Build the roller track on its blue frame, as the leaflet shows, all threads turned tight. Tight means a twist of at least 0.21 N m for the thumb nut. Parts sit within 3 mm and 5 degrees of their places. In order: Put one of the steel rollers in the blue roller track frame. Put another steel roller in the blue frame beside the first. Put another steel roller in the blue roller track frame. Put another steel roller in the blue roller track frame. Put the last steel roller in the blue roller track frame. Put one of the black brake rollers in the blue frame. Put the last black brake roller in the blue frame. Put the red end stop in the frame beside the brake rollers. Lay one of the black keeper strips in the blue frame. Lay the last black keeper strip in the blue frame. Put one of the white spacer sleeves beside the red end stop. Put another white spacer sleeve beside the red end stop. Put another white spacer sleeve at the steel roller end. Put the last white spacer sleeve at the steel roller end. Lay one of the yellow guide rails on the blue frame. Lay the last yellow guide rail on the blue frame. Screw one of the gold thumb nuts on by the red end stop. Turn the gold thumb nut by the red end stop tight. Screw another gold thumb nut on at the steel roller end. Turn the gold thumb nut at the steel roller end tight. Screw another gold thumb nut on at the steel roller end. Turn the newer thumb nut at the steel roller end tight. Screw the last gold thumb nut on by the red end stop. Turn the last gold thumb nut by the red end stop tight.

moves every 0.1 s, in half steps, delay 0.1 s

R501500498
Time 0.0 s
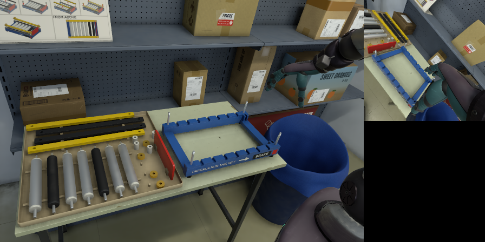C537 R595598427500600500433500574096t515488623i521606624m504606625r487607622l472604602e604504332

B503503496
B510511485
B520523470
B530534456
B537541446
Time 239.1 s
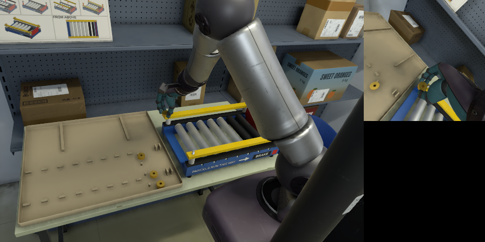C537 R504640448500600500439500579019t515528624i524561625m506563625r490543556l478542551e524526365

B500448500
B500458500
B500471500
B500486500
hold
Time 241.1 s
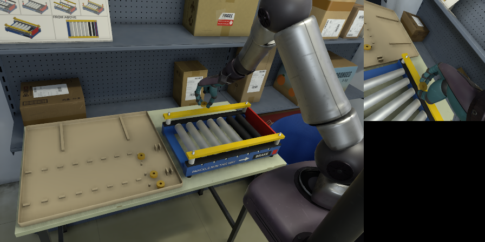C537 R540636465500600500416500555019t515528624i523561625m506563625r490543556l478542551e555527387

R571500537500448502500
R571500537500448502500
R571502537500448502500
R571502537500446500500
R571502537500446500500
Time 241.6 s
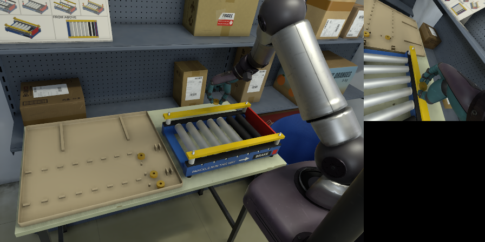C537 R553636473500600500403500522019t515528624i523561625m506563625r490543556l478542551e561533402

R571502539500446500500e538552570
R571502539500448500500e540556571
R571502537500448500500e540558567
R569502537500448500500
R569502537500446500500
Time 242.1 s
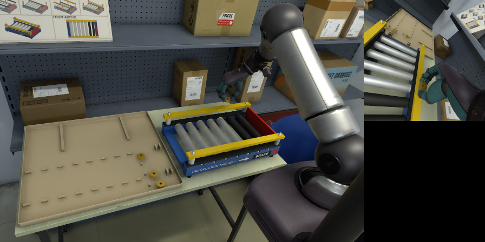C537 R565637480500600500400500490019t515528624i523561625m506563625r490543556l478542551e568542415

R569502537500446500500
R569504537500446500500
R569504537500448500500
R569504537500448500500
R569504537500448500500
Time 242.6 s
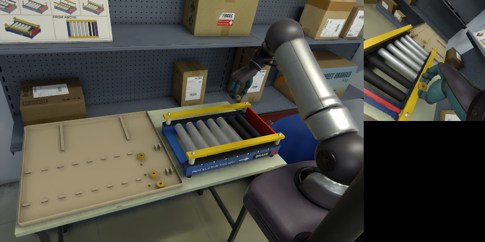C537 R579638488500600500412500453019t515528624i523561625m506563625r490543556l478542551e578553426

R565506536500450500500
R560508531500454500500
R549508524500462500500
R536510516500472500500
R521512509
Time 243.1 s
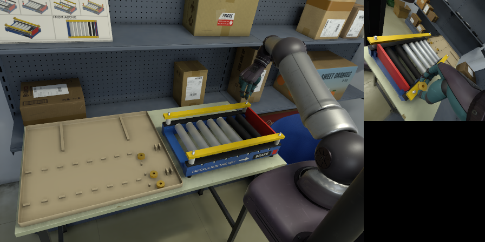C537 R591639495500600500431500427019t515528624i523561625m506563625r490543556l478542551e589567434

R510516503
R504512501
hold
R500502498500500500500
hold
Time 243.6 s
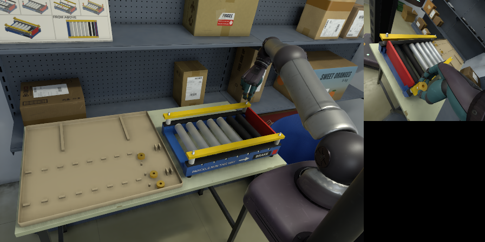C537 R594642496500600500437500423019t515528624i523561625m506563625r490543556l478542551e593573436

hold
hold
Ri499490497m500494498
hold
hold
R499498496
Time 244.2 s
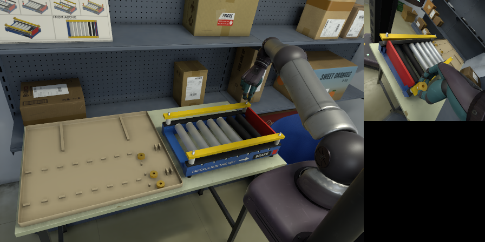C537 R593642496500600500437500423019t515528624i524561625m506563625r490543556l478542551e593573436

hold
hold
hold
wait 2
R501502496
R499504496
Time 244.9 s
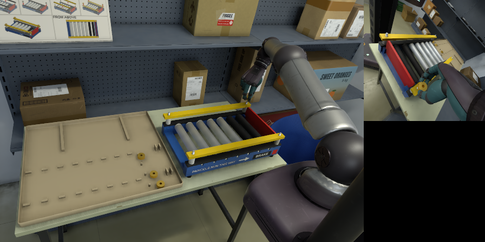C537 R593642496500600500437500423019t514528624i524561625m506563625r490543556l478542551e592572436

R499506496
R498506498
R498508498
R498510498
R500512498e496514501
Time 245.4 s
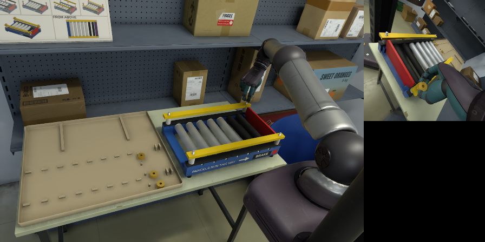C537 R593643496500600500437500423019t514528624i524561625m506563625r490543556l478542551e592573436

R501512496
R500512498
R500510498
R500506498
hold
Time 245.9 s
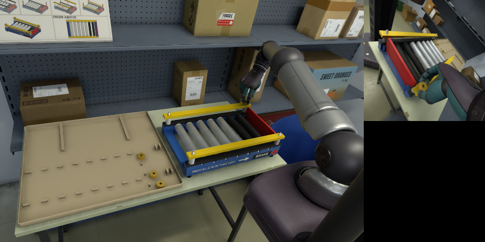C537 R593646496500600500437500423019t514528624i524560625m506563625r490543556l478542551e591575436

hold
R500500498500542500500
R498500498500584500500
R498498498500620500500t504515496i498492497e478408472
R498498498500636500500
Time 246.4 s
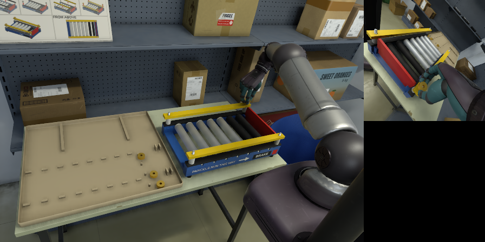C537 R593646496500600500426500433019t514528624i524560625m506563625r490543556l478542551e591571435

R498498500500640500500
R498498500500642500500e453402448
R498498500500642500500
R498498500500644500500e432418439
R500498500500644500500
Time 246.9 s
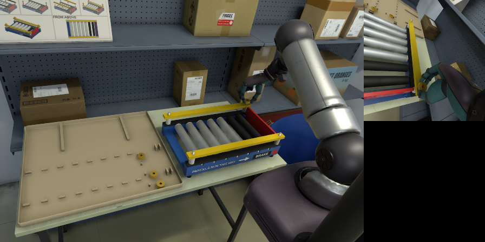C537 R592646496500600499404500527019t516527625i524560625m506562625r490543556l478542551e584552427

R500498500500644498500e417440433
R500498500500642498500m500496498
R500498498500640498500
R502498498502626498500e410486440
R502498498502612498500
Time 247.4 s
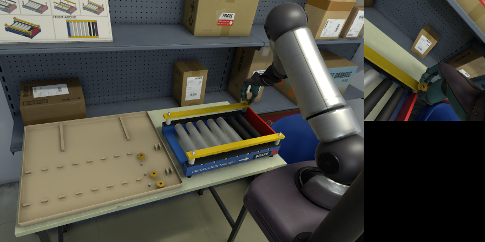C537 R592646496499600498466501594019t515528624i524560624m506563625r490543556l478542551e570541415

R502500500502598498500
R502500500500590498500t502513497m500493498e386560463
R502500500500586498500
R502500500500584498500
R502498500501574496500
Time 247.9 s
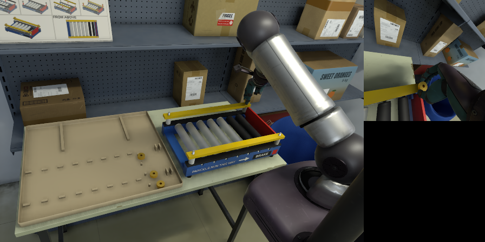C537 R592646497498600499530501595019t515528624i524561625m506564626r490543556l478542551e551545406

R500498500501550496500
hold
hold
hold
hold
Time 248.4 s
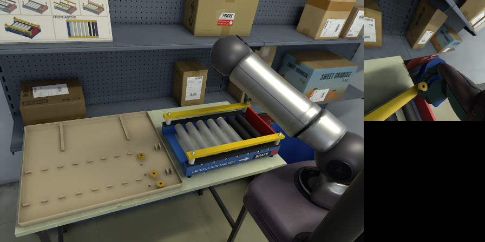C537 R592646497500600500554500584019t515528625i524560625m506564626r490543556l478542551e537561402

hold
R503498494500498500500t501508499i499495499m500496499e496504497
R503498490500494500500t500501500i500499500m500499500
R506498489500472500500t500498500i500502500m500502500e541440508
R505502491498450502500t500496499i500503499m500504499e606374524
R505500493498432502500t500492499i500507499m500507499r500499502l500499501e662342537
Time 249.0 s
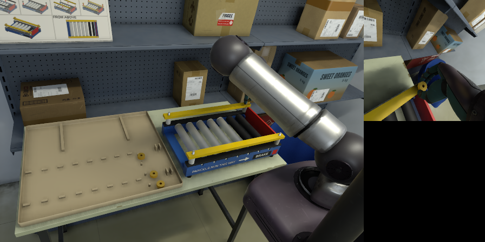C537 R592646497500600500553500585020t515528625i524562625m506565626r490543556l478542551e538559402

R505498497500422500500t500495500i499507500m500507499r500497503l501498503e692350539
R502492498502416500500i499506500m500504500r500496505l501497504
R500488500504414501500r500499506l501499505
R502488502504410501500t500501500i500501500m500499500r500500505
R501490504504394501500i500499501l501499503
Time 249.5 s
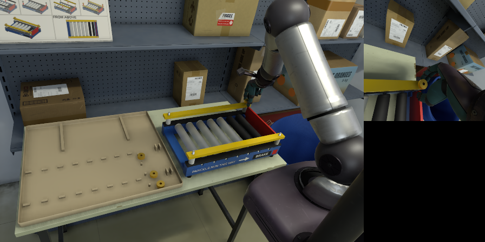C537 R593647495500600498511502599036t515521624i524572625m506573625r490540560l479539554e570534409

R501494504504374501500m500499500r500500502l500500502
R504496503502358500500i500499500r500500502l500500502
R504498501502350502500r500500502
R506498499500348502500e568576569
R507500497500346502500
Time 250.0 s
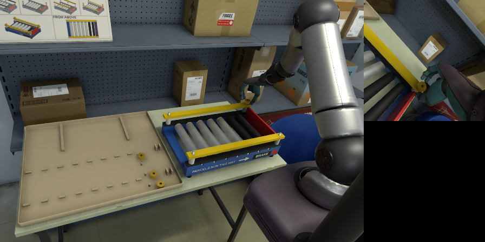C537 R593645497501600500432500573034t515522624i524571625m506571625r490540565l479539559e589536417

R507500495498346500500
R505502495498346500500e534620568
R507502495498346500500
R505502497498348500500t500505500i500496500m500495500
R503500496498368500500
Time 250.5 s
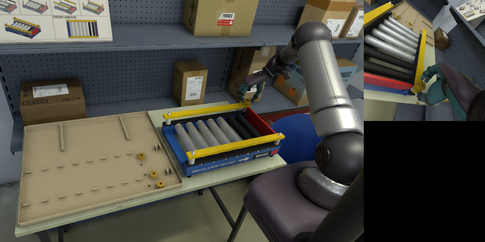C537 R593645497500600501402500480034t515522624i524571625m506571625r490540566l479539559e598555430

R503500496498394500500t500505500i500496500m500495500
R501498496498428500500t500504500i500496500m500495500
R501498496498462498500t500504500i500501500m500499500
R503498496498518498500t500504500i500501500
R505500497500572498500t500499500i500499500m500499499e502436486
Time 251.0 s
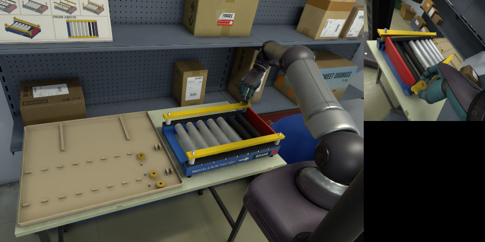C537 R593646497499600500437500423023t515529624i524568626m506566626r490540566l479539559e598573436

R505500495500614500500t500504498i499495499m500495498r500500499
R503498494500636500500t501509497i499493498m500492497r500500497l500500498
R503498496500644500500t501514496i499492498m500491497l501500497e489378450
R503496496500646500500r500500497
R503496494500648500500t502513497i499494499r500500497l501501498
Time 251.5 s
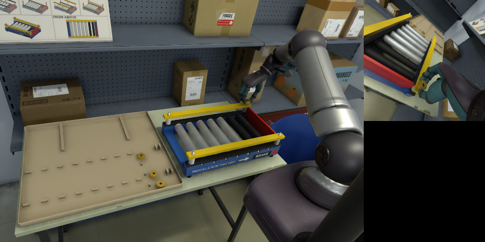C537 R593646497500600500403500475020t514530624i524566625m507565625r490540564l479539558e599556431

R501496494500648500500r500500497l501500498e459398435
R501496494500646500500t502511497i499495499m499494498r500500497l500500498
R501498494500646500500t502513496i499495499m499494498r500500497l500500498
R501498494500646500500l500500498e429438437
R501498494500644498500r500501497l500501498
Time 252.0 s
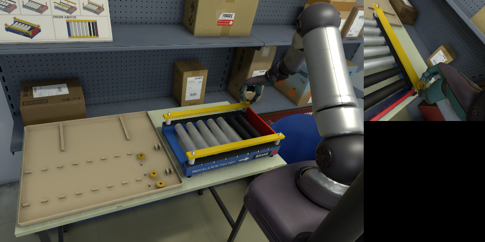C537 R593646496500600499424500565020t515530624i524565625m506564625r490540560l479540554e592537419

R499498494500628498500l500501498
R499498494500610498500e397496460
R499498496502596498500
R499500496502588498500i499493498r499501499l500501499
R498500498502584498500
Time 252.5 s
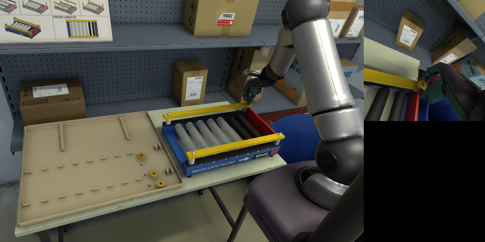C537 R593646496499600499497501600019t515531624i524566626m506565625r490541557l478541552e575532410

R498500498500582498500
R498498500500578498500t501511497m500493498r500502499e316652460
R498496500501560496500
hold
hold
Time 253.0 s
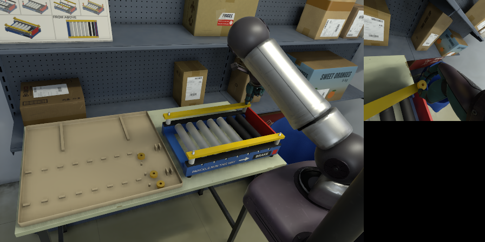C537 R593646496499600500548501588019t515531624i524566625m506564625r490543556l478542551e544552403

Rt500507498i499495499m500495498
hold
hold
Rt501506499i499496499m500496499
R500498500500494502500t500502500i500499500m500499500
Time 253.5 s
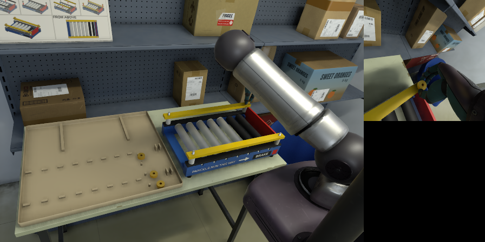C537 R593646496500600500554500584020t515531624i524566625m506564625r490543555l478542551e539557402

R502500500500472502500t500499500i500501500m500501500
R502500498500448502500t500497500i500503500m500503500
R502500498500430502500t500495500i500505500m500505500
R502498498500420500500t500494500i500506500m500506500r500499502l500499501e689370537
R502492500502416498500i500504500r500498506l501498505
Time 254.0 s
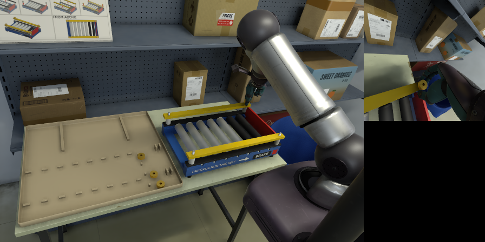C537 R593647496499600499531502595028t515526624i524570626m506569626r490543555l478542551e551545405

R502490500502414498500i500500499r500498504l500498504
R502490500504412501500i500498500r500498506l501498504e634464524
R502492502502396500500m500500499r500499505l501499504
R502494502502376500500l501500504
R504496503502358500500
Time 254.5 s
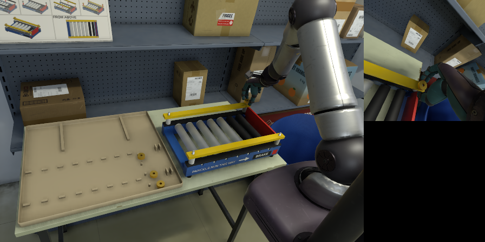C537 R593646496500600499473501596033t515523624i524571626m506572625r490540564l479539557e582531411

R504498499502350502500r500500502
R507500497500346502500l500500501e566578569
R507502495500346502500
R507504495498346500500
R505504493498346500500
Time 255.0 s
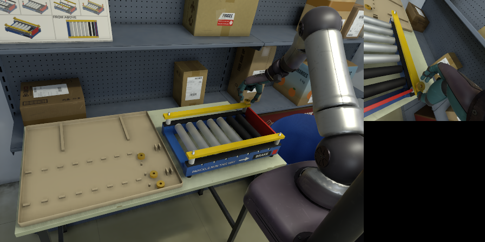C537 R593645497500600501408500540033t515523624i524571626m506572625r490540566l479539560e596541422

R505502495498346500500e516634565
R505502495498348500500t500504501i500494500m500496501
R503502494498366498500t500504501
R501502494498392498500t500505500i500494500m500496500
R501500496498428498500t500506500i500500499m500494500
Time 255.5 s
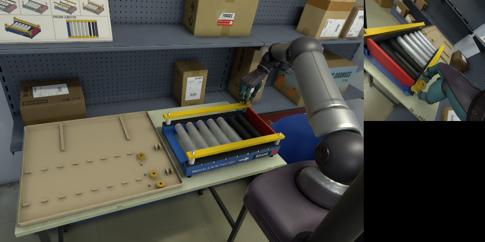C537 R593646497499600501421500438027t515526625i524568626m506568626r490540566l479539560e600564434

R501500496498462500500t500506499
R500500498498518500500t500505500m501500500
R501500496498572500500t500503499i499496500m500498499
R503500496500614500500t501508497i499493499m500495497r500500498l500500498e509396469
R501498494500634500500t502513496i499491499m500491497r500500497l501500497
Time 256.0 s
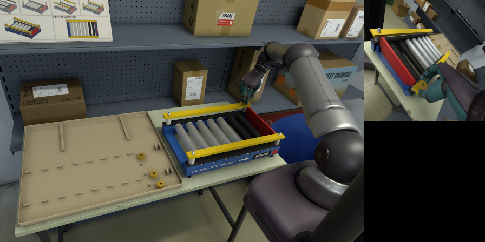C537 R593646497500600500423500436022t514530625i524567625m506567626r490540566l479539560e600570436

R501498496500642500500t502510497i499495499m500493498
R501496496500644500500m500494498r500500497l501501497e482382443
R501498496500644500500r500500497
R501498496500644500500l500500498
R501498496500646500500t501512497r500500497l500500498e451412434
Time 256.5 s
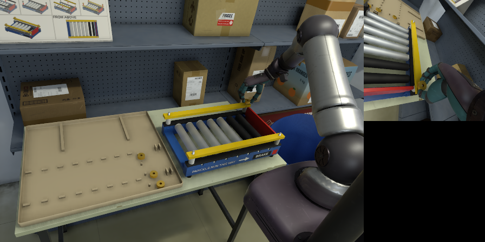C537 R593646497500600500403500523021t515529624i524565625m507565625r490540561l479540555e599547426

R501496496500646498500t501514496i499496499l500500498
R501498496500646498500t501515496i499495499m499495498r500501497l500501498
R501498496500642498500t502516496m499494498l500501498
R501498496502628498500r500501498l500501498e414472455
R501498496500610498500e392496463
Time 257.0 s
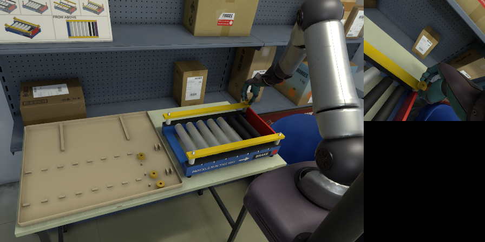C537 R593646496499600499463501593020t515530624i523565625m506565625r490541558l479541552e588533414

R501500496500594498500r499501499l500501499
R500500498500586498500
R500500498502584498500t501513496i499493498r499501499
R500500500500582498500
R500498500500580498500e312652461
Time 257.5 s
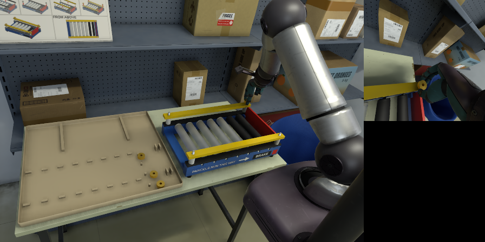C537 R593646496499600499525501597020t515531624i524566626m506565625r490542556l478542551e564536408

R500496500501560496500
R500496500501538496500
R500498498
Rt501509497i500496499m500495498r500501499
R502498498
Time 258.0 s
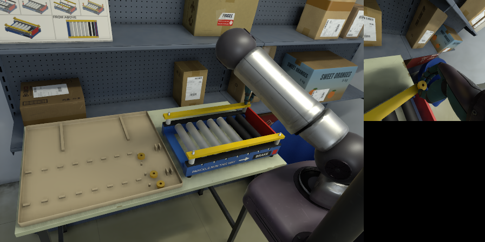C537 R593646496500600500554500584020t515530624i524565625m506565625r490542556l478542551e540556402

hold
Rt500508498i499497499m500496499
R502498498500498500500t500503500i500499500m500499500
R503498496500494500500t500499500i500501500m500501500
R503500496500474502500t500497500i500503500m500503500
R503500496500450502500t500495500i500505500m500505500
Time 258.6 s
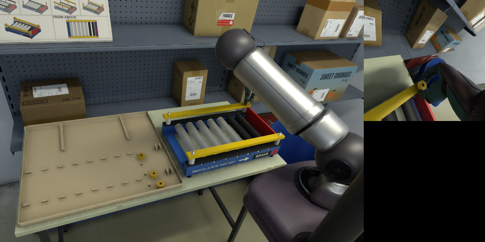C537 R593646496500600500553500585023t515529624i524567626m506567626r490543556l478542551e540556402

R505500497500432502500t500494500i499506500m500505500r500499502l500499501
R504498499500422500500i499504500m500503500r500498506l501498505e695370538
R502492500502418500500i500501500r500499504l500498504e701396532
R502490500502414498500i500499500r500499507l501498506e678430527
R502488502504412501500e646462524
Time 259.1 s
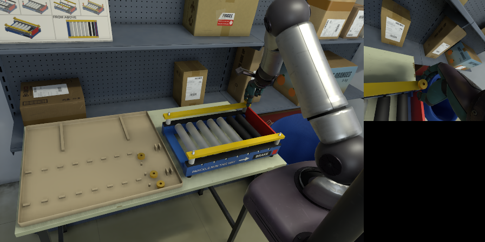C537 R593647495499600498512502599034t514523624i524572626m506572626r490541560l478540555e567535408

R502492502504396501500r500499505l501499504
R501494504504378501500r500500502
R502496502502360500500
R504498501502350502500e574558562
R505500497500346502500
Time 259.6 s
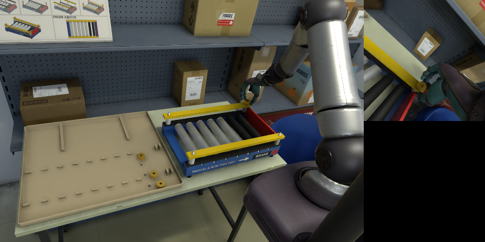C537 R593646497501600500441500581034t515523624i524571626m506572626r490540566l479539559e591532414

R505502495498346502500
R505504495498346500500
R505504495498346500500e528622569
R507504495498346500500
R505502495498348500500t500504500i500496500m500496500
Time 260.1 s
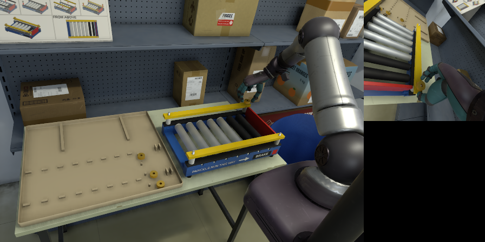C537 R593646497500600501400500493034t515523624i524571626m506572626r490540566l479539559e601548427

R503502494498364498500t500505500i500495500m500494500
R501500494498388498500i500494500
R501500496498424498500t500504500i500499500m500494500
Rt500504500m500499499
R503500496498512500500t500504500
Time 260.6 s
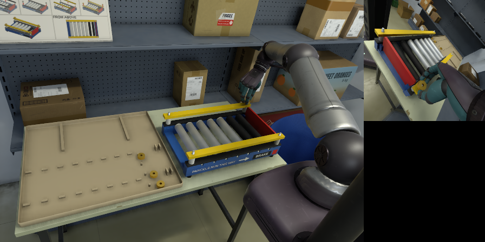C537 R593646497499600500435500424024t515528624i524568626m506566626r490540566l479539559e600570436

R503500496498566500500t500504500e509444483
R503498496500610500500t501502499i500497499m500497499
R503498496500634500500t501506498i499494499m500494499r500500499l500501499
R503498494500642500500t502511496i499492498m500492498r500500497l501500497e500374447
R503498494500646500500t502513496i499492498m500493498
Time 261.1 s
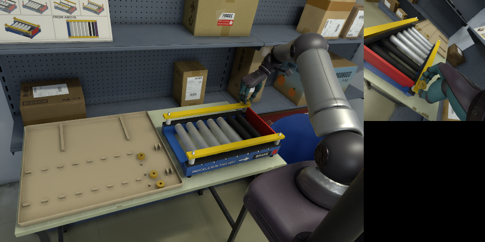C537 R593646497500600500407500464020t514531624i524567625m506565625r490540565l479539559e602561433

R503498494500646500500r500500497l501500497
R501496494500648500500m500494498r500500497l501500497e465396434
R501496494500646500500
R501496494500646500500r500500497l500500498
R501498494500646500500e434434440
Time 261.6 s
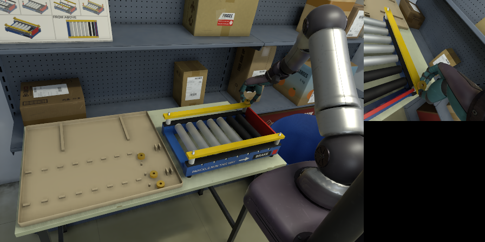C537 R593646496500600499417500556019t514530624i524565625m506564625r490540561l480539555e598540421

R499498494500644500500t503514496r500501497l500501498
R499498494500630498500
R499498494500612498500e390492463
R499498494500596498500r500501498l500501499
R499500496500588498500
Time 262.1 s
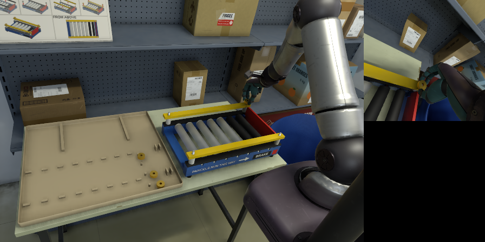C537 R593646496499600499484501599019t514531624i524566625m506564625r490541558l479540552e584530411

R496500497500584498500
R496500497500582498500t502511497i498491498r499501499l500501499
R496498499500580498500
R496496499501562496500e353634466
R496496499501538496500
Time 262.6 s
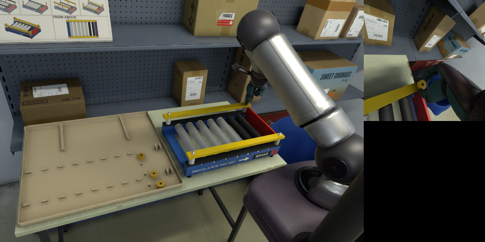C537 R593646496498600499544501590019t516532624i524566625m506564625r490542556l478541551e551545405

hold
hold
hold
hold
Rt501510497i499493498m500495498r500501500
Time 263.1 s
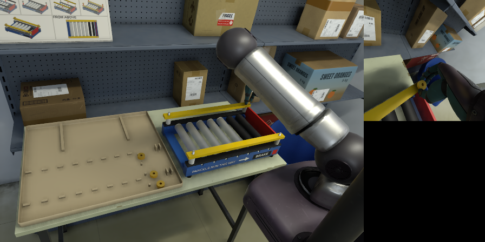C537 R593646496500600500554500584019t515531624i524566625m506564625r490542556l478542551e540556402

R500498498500494500500t501504499i500497499m500498499
R502500498500472500500t500499500i500501500m500501500r500499500
R502500498500448502500t500497500i500503500m500503500r500499500
R502500498500430502500t500495500i500504500m500505500e664366537
R504498499500420500500t500493500i500505500m500506500r500500503l500499503
R502492500502416500500m500505500r500499503e705398533
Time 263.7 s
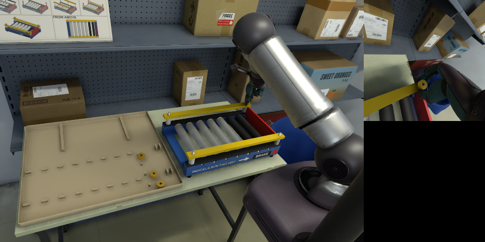C537 R593647495499600499536501593025t515529624i524570626m506568625r490542556l478542551e552544406

R504488501502414498500i499500500m500502500r500499507l501498506e686432526
R502488502504412501500l500499504e650464523
R502490502504396501500i500498500r500500503l500500503
R502494502504376501500r500500502l500500502
R504498503502360502500r500500502
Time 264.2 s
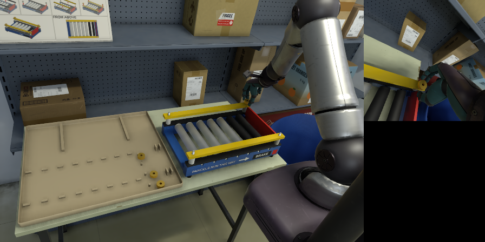C537 R593646496500600499480501598033t515523624i523571626m506572625r490541563l478540557e585530411

R504500501502350502500e574562562
R504500499500346502500r500500502l501500501
R507502495500344500500l501500501
R507502493498344500500
R507504493498346500500e524624570
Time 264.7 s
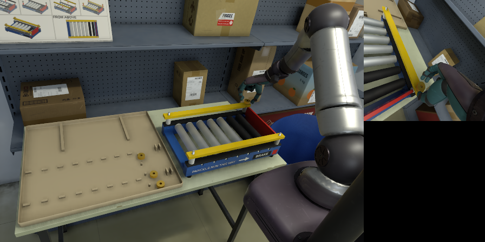C537 R593645497500600501408499540033t515523624i524571626m506572625r490541566l479539559e600540422

R505504495496346497500
R503504494496348497500t500503501i500494500m500495500
R501502496498368498500
R501500494498392498500t500504500i500494500m500495500
R501500496498428500500t500505500i500499500m500495500
